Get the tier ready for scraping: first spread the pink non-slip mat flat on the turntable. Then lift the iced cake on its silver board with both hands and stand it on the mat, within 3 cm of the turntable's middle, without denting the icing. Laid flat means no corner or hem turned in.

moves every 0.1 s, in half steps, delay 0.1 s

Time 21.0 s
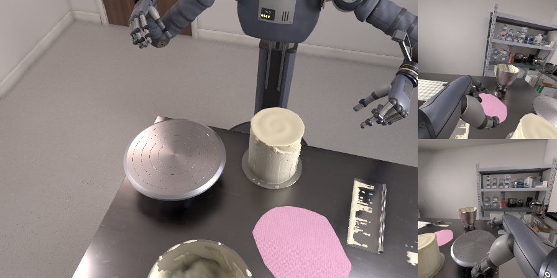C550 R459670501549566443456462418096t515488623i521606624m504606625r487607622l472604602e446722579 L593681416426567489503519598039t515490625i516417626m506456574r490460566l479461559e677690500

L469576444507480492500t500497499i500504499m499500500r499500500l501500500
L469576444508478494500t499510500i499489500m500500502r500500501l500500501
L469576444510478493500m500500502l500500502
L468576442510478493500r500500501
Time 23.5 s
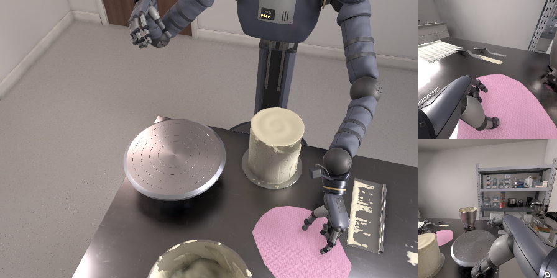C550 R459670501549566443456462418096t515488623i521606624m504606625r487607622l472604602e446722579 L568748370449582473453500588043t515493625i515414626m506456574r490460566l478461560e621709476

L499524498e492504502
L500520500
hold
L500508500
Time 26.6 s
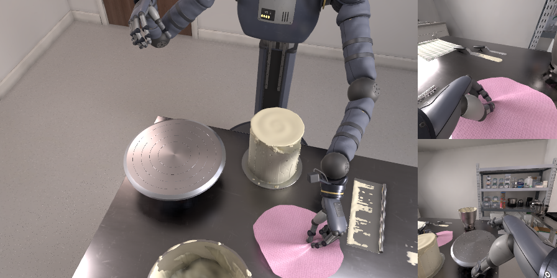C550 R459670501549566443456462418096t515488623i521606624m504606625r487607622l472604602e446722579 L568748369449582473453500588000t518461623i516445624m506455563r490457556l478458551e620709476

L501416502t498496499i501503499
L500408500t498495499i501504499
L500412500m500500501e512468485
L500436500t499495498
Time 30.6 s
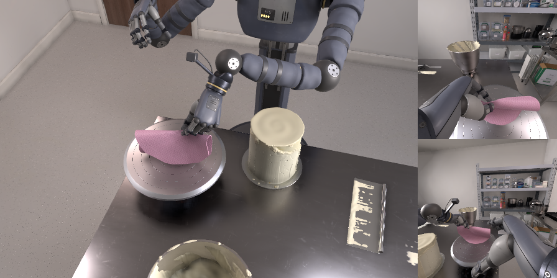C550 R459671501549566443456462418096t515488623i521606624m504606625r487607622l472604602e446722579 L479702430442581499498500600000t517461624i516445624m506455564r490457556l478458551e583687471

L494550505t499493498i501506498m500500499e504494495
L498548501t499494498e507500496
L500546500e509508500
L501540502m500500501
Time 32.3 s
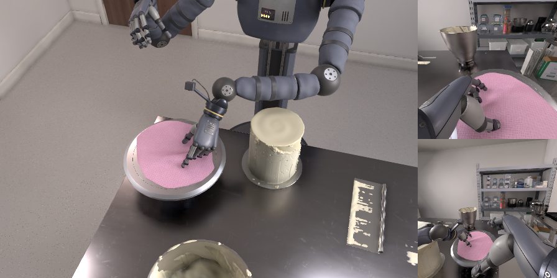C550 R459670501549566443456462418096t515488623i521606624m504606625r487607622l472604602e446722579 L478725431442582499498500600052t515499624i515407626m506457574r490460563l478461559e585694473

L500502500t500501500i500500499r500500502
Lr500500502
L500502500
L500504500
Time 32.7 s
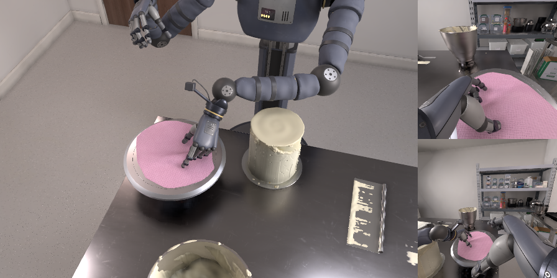C550 R459670501549566443456462418096t515488623i521606624m504606625r487607622l472604602e446722579 L478725431442582499498500600053t516500624i515407625m506457575r490460566l478461560e585694473

hold
L500504500t498500500
Li499500501
hold
hold
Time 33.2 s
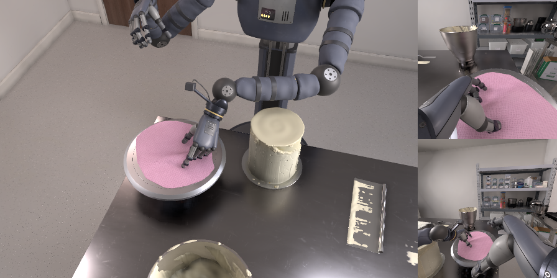C550 R459670501549566443456462418096t515488623i521606624m504606625r487607622l472604602e446722579 L478725431442582499498500600053t516499624i515406626m506457575r490460566l478461560e585694473

hold
Lt497501501
hold
L500504500
L502492499t499496500i500503500m500500499
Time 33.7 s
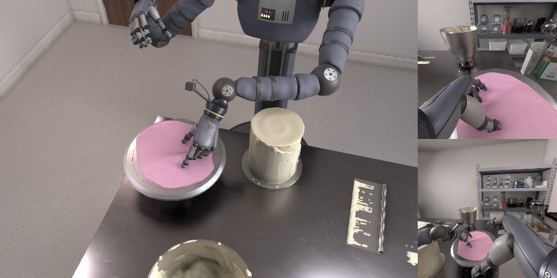C550 R459670501549566443456462418096t515488623i521606624m504606625r487607622l472604602e446722579 L478725431442581499498500600053t516500625i515407626m506457575r490460566l478461560e585694473

L504476498t500485500i501513501m500500497r500500498l501500498
L512446496t501474499i501524500r500500497l501500497e508470485
L521422494t502474497i502525498m500500497r500500497
L529412492t500514499i500487499m500500502r500500502l500500502
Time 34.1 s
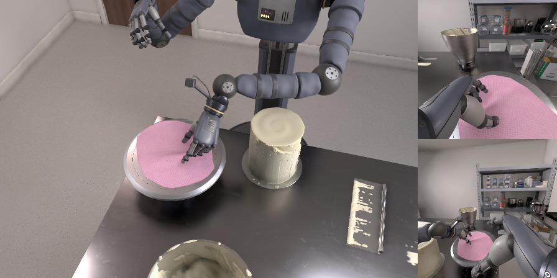C550 R459671501549566443456462418096t515488623i521606624m504606625r487607622l472604602e446722579 L480717430442582498498500600025t516481625i516425627m506457572r490460564l479461558e587689470

L534418492r500500502l500500502
L528440493t499523500r500500502
L517464494r500500501
L507482496
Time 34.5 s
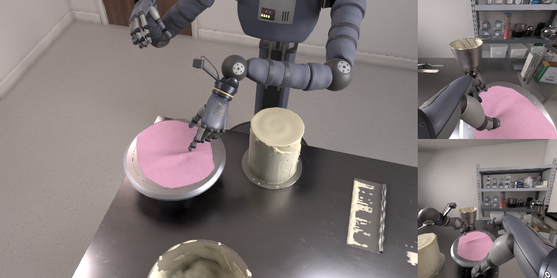C550 R459670501549566443456462418096t515488623i521606624m504606625r487607622l472604602e446722579 L486702429442582499498500600051t515498625i515407626m506457574r490460565l479461559e591683468

L502494499
hold
hold
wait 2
Lt500501500i500498500
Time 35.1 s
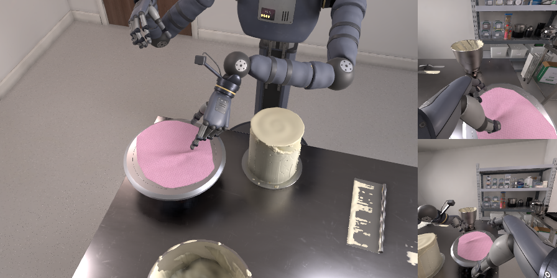C550 R459670501549566443456462418096t515488623i521606624m504606625r487607622l472604602e446722579 L487700429442582499498500600054t515500624i515406626m506457574r490460566l479461559e591683467

Lt500505500i500494499
Lt500509500i500490499
Lt500510499i500490498
Lt500507499
hold
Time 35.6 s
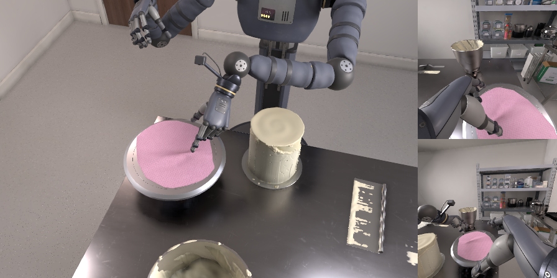C550 R459670501549566443456462418096t515488623i521606624m504606625r487607622l472604602e446722579 L487700429442582499498500600070t515511623i515395624m506457574r490460566l479461559e591683467

hold
Lt500501500
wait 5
Ri498500500m500487500r500495501
Ri496500500m500461491r500472499l501485506
Ri495500500m501444468r501440477l505454502
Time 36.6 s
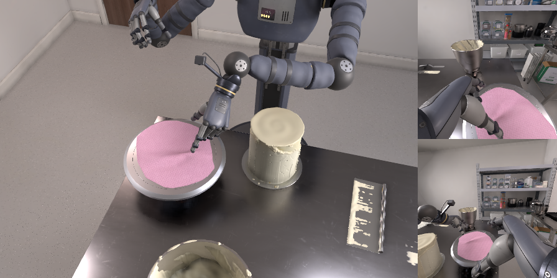C550 R459670501549566443456462418096t515488623i520606624m504598625r487603622l472604602e446722579 L487700429442582499498500600072t515512623i515395624m506457574r490460566l479461559e591683467

Rm502454454r502442452l507437477
Ri498500500m502477460r505467448l506453454
Rm501494479r503492468l504481457
Rr500500488l500499479
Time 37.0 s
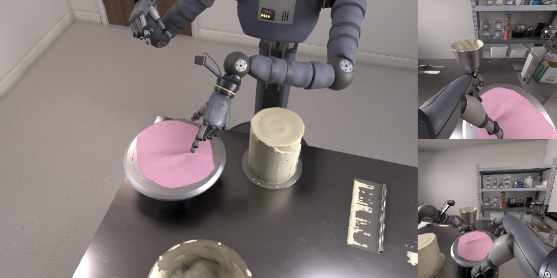C550 R459670501549566443456462418072t515488623i516604624m506544578r490540573l478537573e446722579 L487700429442582499498500600072t515512623i515395624m506457574r490460566l479461559e591683467

Rl501500496
Rl501501498
Rl501500498
Rl500501498
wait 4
L508500498499504498500t500494502i500510502
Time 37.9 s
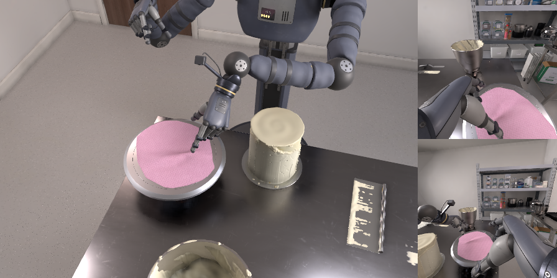C550 R459670501549566443456462418072t515488623i516605624m506544575r490540567l479539560e446722579 L487700429442582499498500600072t515512623i515395624m506457574r490460566l479461559e591683467

L520500494499510498500t500486502i500517499e522492491
L534498487498518496500t500487501i500516496
L549498482499526494500t500490500i499513489
L557500480499530494500i501512485
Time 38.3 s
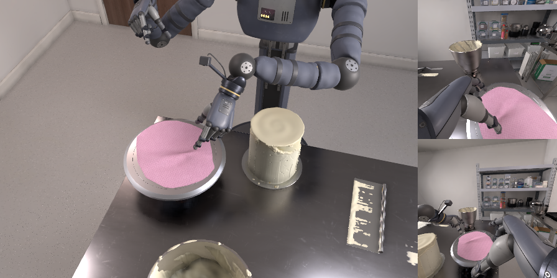C550 R459671501549566443456462418072t515488623i516605624m506544575r490540567l479539560e446722579 L492700427445583503508501600051t515501625i515413622m506457574r490460566l479461559e599682465

L557500480497532495500i501511488
L557500480496534493500t500500497i501508493
L555500481496534493500t500495493i500502498
L554500479496534493500t501489486i500502500
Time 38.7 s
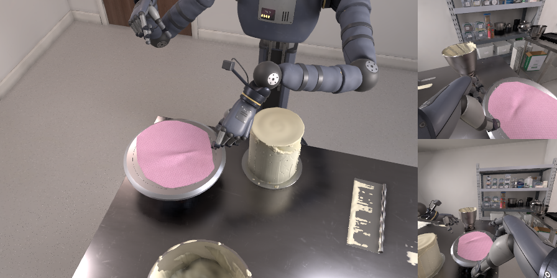C550 R459670501549566443456462418072t515488623i516605624m506544575r490540567l479539560e446722579 L505701423451586514532502595040t515496624i516426608m506457574r490460566l479461559e612682464

L554500479498534492500t501489484
L554500479498534492500t501490488
L553500482496532493500t500497499i501503499
L552500482496532493500t500494501i502509497m500500498r500500498l500500499
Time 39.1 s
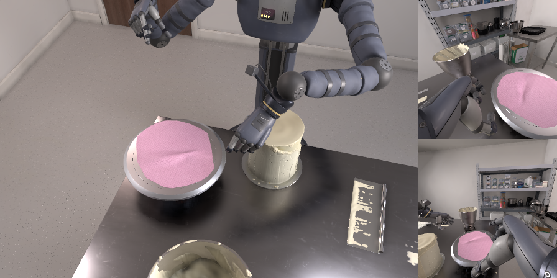C550 R459670501549566443456462418072t515488623i516605624m506544575r490540567l479539560e446722579 L517701419461589524555502584025t516482608i516427608m506457574r490460566l479461559e618681464

L553500482496534493500t500498498i500502499m499500500r500499500l500501500
L553500482496534493500t501491495i501506498m500500498r500500498l500500499
L553500482496534493500t501487493i501509496m500500497r500500497l501500497
L552500482498534492500t500501500i499495502m500500501r500500501l500500501
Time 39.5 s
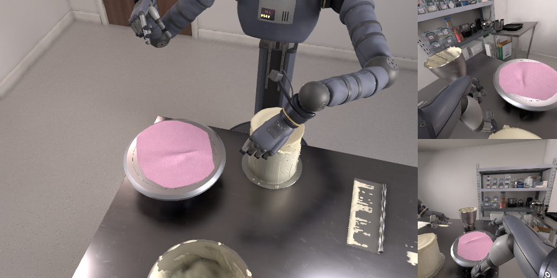C550 R459670501549566443456462418072t515488623i516605624m506544575r490540567l479539560e446722579 L529701415472591530574500567016t517476606i518434606m506457573r490460565l478461559e621680464

L552500482498534492500
L552500482496534493500m500500502r500500502l500500502
L553500482496534493500m500500501r500500501
L553500482496534493500t500501500i500499500
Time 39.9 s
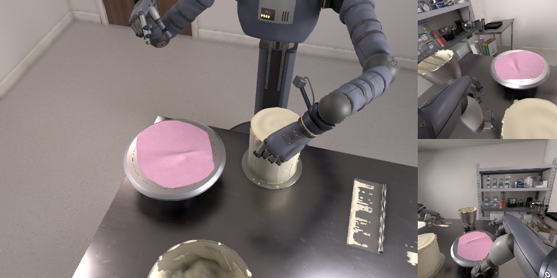C550 R459670501549566443456462418072t515488623i516605624m506544575r490540567l479539560e446722579 L541701411485593534588497547021t516478607i517428608m506457574r490460566l478461559e618676463

L554502483496534493500
L555514485496534493500
L554530490496532493500
L546560499496528493500
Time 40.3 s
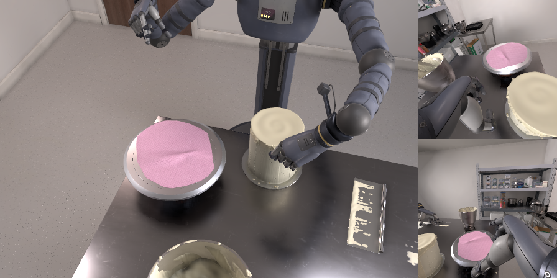C550 R459670501549566443456462418072t515488623i516605624m506544575r490540567l479539560e446722579 L553703408498594533597494523022t517479607i517427608m506457574r490460566l479461559e613672463

L536584509497522495500e508528503
L519590515500514496500e517538507
L507582519e520546508
L501562515e515540508
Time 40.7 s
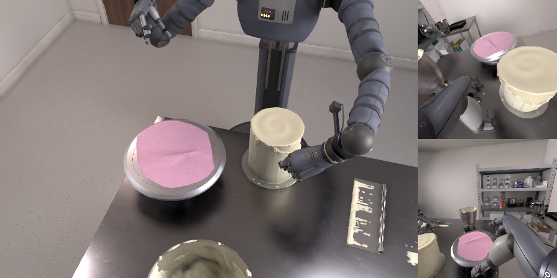C550 R459671501549566443456462418072t515488623i516605624m506544575r490540567l479539560e446722579 L560721410506594532599490509022t517479607i517427608m506457574r490460566l479461559e616680464

L498536510e512522505
L498516505
hold
hold
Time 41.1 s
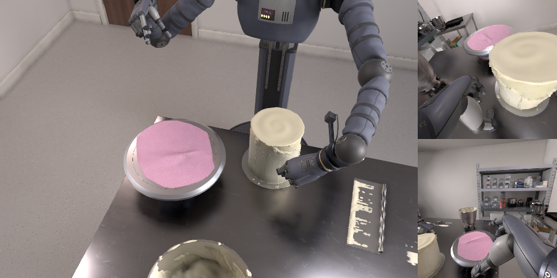C550 R459670501549566443456462418072t515488623i516605624m506544575r490540567l479539560e446722579 L560728412506595532599490509022t517479607i517427608m506457574r490460566l479461559e617683464

hold
L499512503
L499530503
L500558504
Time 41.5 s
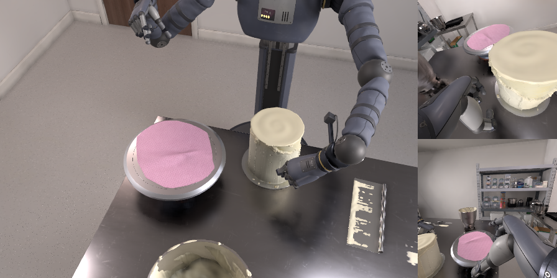C550 R459670501549566443456462418072t515488623i516605624m506544575r490540567l479539560e446722579 L560731412507594532599490509022t517479607i517427608m506457574r490460566l479461559e617684465

L499578507
L498590510
L498588510
L499568507
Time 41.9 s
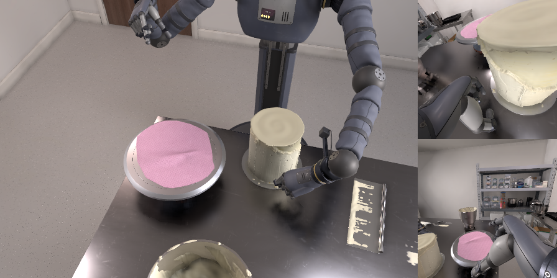C550 R459670501549566443456462418072t515488623i516605624m506544575r490540567l479539560e446722579 L559747413506594532599490509022t517479607i517427608m506457574r490460566l479461559e616690466

L500544504
L501526502
L499518503
hold
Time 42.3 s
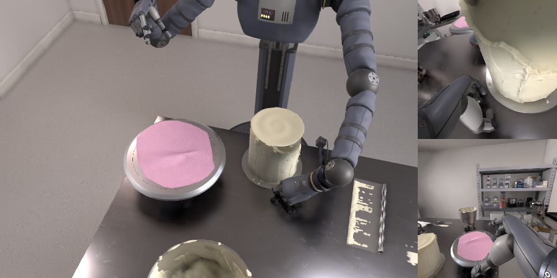C550 R459670501549566443456462418072t515488623i516605624m506544575r490540567l479539560e446722579 L559756414506594532599490509021t517479607i517428608m506457574r490460566l479461559e612695468

L500504500
hold
hold
L501504506
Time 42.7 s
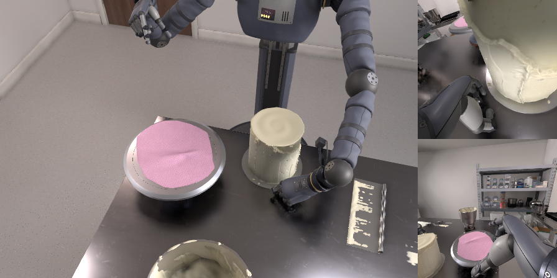C550 R459670501549566443456462418072t515488623i516605624m506544575r490540567l479539560e446722579 L559756414506595532599491509021t517479607i517428607m506457574r490460566l479461559e612695468

L499504512
L498504521
L496504531
L496504536e543514509
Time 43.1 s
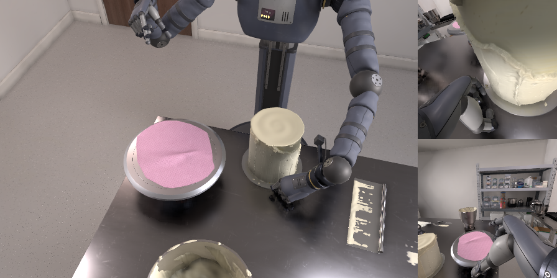C550 R459671501549566443456462418072t515488623i516605624m506544575r490540567l479539560e446722579 L559756417506595531599491510021t517479607i517428607m506457574r490460566l479461559e618698469

L491504548i500499501
L489504553
L487504558
L489502557i499498502
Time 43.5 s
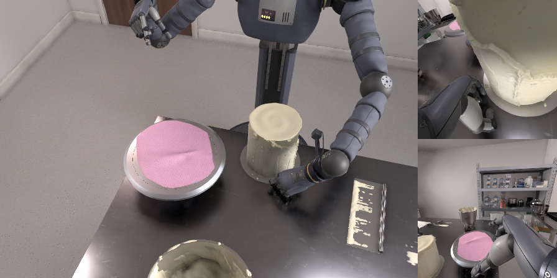C550 R459671500549566443456463418072t515488623i516605624m506544575r490540567l479539560e446722579 L557756424505595531599491512021t517479607i517428607m506457574r490460566l479461559e626700471

L488504556
L487504554
L488504556i500498502
L488504556
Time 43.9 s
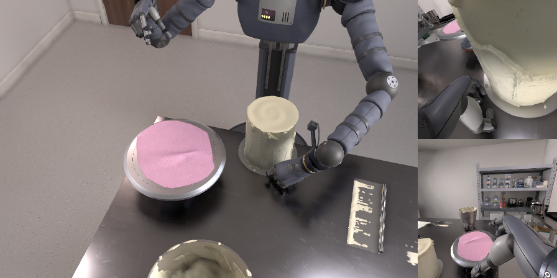C550 R459671500549567443456463418072t515488623i516605624m506544575r490540567l479539560e446722579 L556756431505595531599491512022t517479607i517427607m506457574r490460566l479461559e630702473

L489504553
L490504546i500499502
L492506538
hold
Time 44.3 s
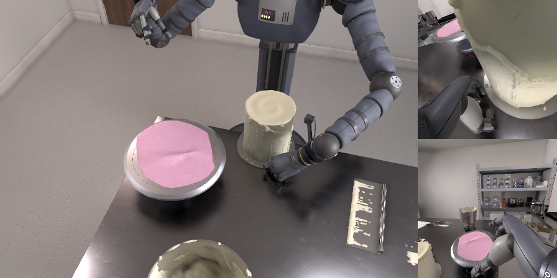C550 R459671500549566443456463418072t515488623i516605624m506544575r490540567l479539560e446722579 L554756437505595531599491511022t517479607i516427608m506457574r490460566l479461559e635704475

hold
Li500499502
hold
hold
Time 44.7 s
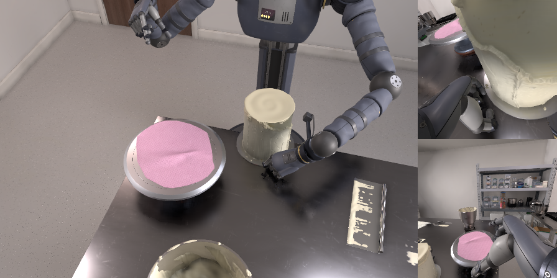C550 R459670501549566443456462418072t515488623i516605624m506544575r490540567l479539560e446722579 L554756439505595532599491510021t517479607i517428608m506457574r490460566l479461559e635704475

hold
hold
hold
R500500500 L500504504e495514507
L500504504499502498500e486532516
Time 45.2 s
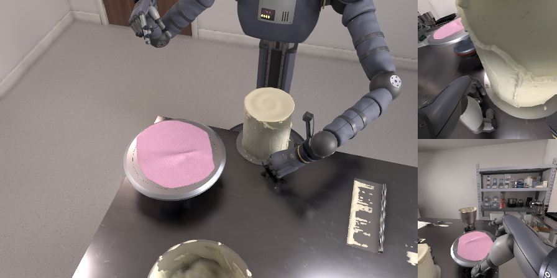C550 R459670501549566443456462418072t515488623i516605624m506544575r490540567l479539560e446722579 L554756439506595532599491510021t517479607i517428608m506457574r490460566l479461559e634705476

Le481540521
Le478542523
R500500500 Li500498501e473542523
Le471538522
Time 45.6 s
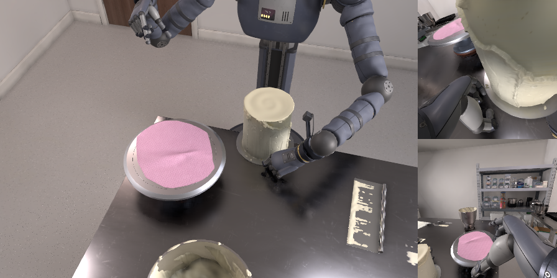C550 R459670501549566443456462418072t515488623i516605624m506544575r490540567l479539560e446722579 L554756439506595531599491510021t517479607i517428608m506457574r490460566l479461559e630714481

Li500498500e467536524
Le464536523
Rt500504501i500496501 L504504503t500503500i499494500e466532522
R499504498t500512501i500489501 L510496497502496499500t499510507i498484510e482518514
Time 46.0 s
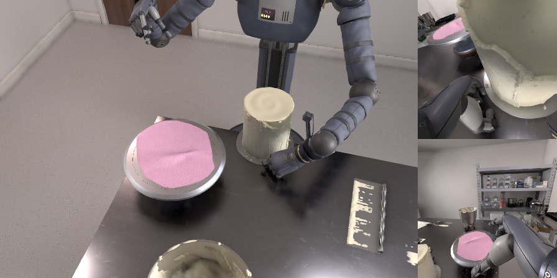C550 R459670501549566443456462418071t515489623i516604624m506544575r490540567l479539560e446722579 L554756440506595531599491509023t517479607i517427607m506457574r490460566l479461559e623721485

R499510494i500492501 L518488491502490499500t499514514i498476518
R499522489497502499500t500506500i500494500 L527484491502482499500t501515516i500482517
R499532480495504498500t500504500i500495500 L532494497504474498500t501509510i500487509
R497546472495506498500t500508501i500491501m500500499r500500499l500500499 L531506504507468496500t500504504i499490501
